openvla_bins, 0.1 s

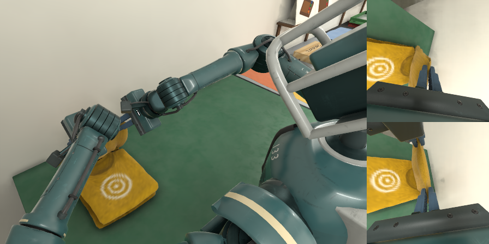R -182 9 703, -74 38 55, -47 -88 -3, 6. L -281 61 635, -58 28 76, -47 -88 -4, 6. Base. Camera 638, -1 -79 -62

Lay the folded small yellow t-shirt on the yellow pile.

129 130 128 127 128 128 10 128 130 128 128 128 127 10 128 128 128
